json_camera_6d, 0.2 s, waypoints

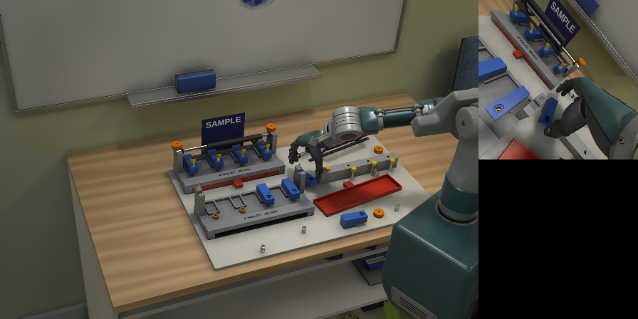R 186 20 1865, -4 80 60, -64 -48 59, 80, tips 15 -1 124, 24 94 126, 7 94 125, -10 41 66, -21 39 60. Camera 1197, 4 -80 -60
{"arm": {"position": [0.186, 0.020, 1.865], "rotation": [-0.763, 0.364, -0.534, -0.645, -0.480, 0.595], "gripper": 0.080, "thumb": [0.015, -0.001, 0.124], "index": [0.024, 0.094, 0.126], "middle": [0.007, 0.094, 0.125], "ring": [-0.010, 0.041, 0.066], "little": [-0.021, 0.039, 0.060]}}

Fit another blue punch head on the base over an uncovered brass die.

{"arm": {"position": [0.186, 0.024, 1.867], "rotation": [-0.765, 0.366, -0.530, -0.643, -0.480, 0.597], "gripper": 0.080, "thumb": [0.015, -0.001, 0.124], "index": [0.024, 0.095, 0.126], "middle": [0.007, 0.094, 0.125], "ring": [-0.010, 0.041, 0.066], "little": [-0.021, 0.039, 0.060]}}
